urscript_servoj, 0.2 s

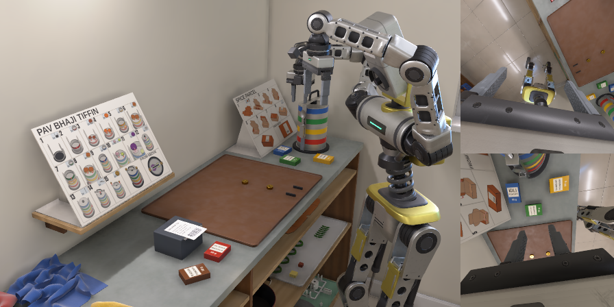R joints 53 136 -50 112 118 -91 116, 169 -533 292, 0 -2 -100, -76 66 -1, 42. L joints 158 13 -130 67 -26 106 -141, 389 109 507, 0 0 -100, 0 -100 0, 110. Torso joints 478. Base. Camera 1001 1452 928, -24 -89 -38, -97 26 0
servoj([0.9168, 2.3781, -0.8680, 1.9516, 2.0553, -1.5830, 2.0277]) # right
rq_move(158) # right
servoj([2.7570, 0.2242, -2.2648, 1.1716, -0.4530, 1.8495, -2.4608]) # left
rq_move(0) # left
set_torso([0.478])
set_base([0.000, 0.000, 0.0000])

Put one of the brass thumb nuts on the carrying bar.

servoj([0.8783, 2.3077, -0.8435, 2.0569, 2.0353, -1.5081, 2.1267]) # right
set_base([0.000, 0.000, -0.0004])
